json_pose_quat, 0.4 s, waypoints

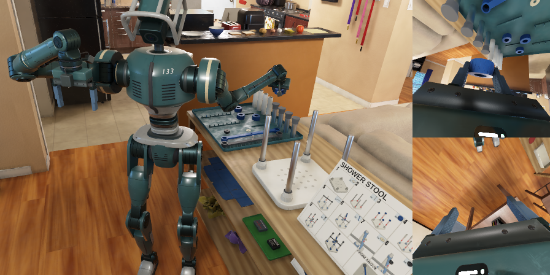R 377 -178 478, 0 0 -100, 0 100 0, 110. L -476 534 291, -70 13 -71, -19 -98 1, 50. Base. Camera 1283 388 909, -87 -13 -48, -16 99 4
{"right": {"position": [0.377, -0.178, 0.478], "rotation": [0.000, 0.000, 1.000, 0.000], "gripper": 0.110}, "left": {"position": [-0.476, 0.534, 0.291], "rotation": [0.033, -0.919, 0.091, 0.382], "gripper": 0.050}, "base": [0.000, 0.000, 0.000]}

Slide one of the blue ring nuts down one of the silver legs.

{"left": {"position": [-0.365, 0.568, 0.380], "rotation": [0.059, -0.911, 0.155, 0.378], "gripper": 0.040}}
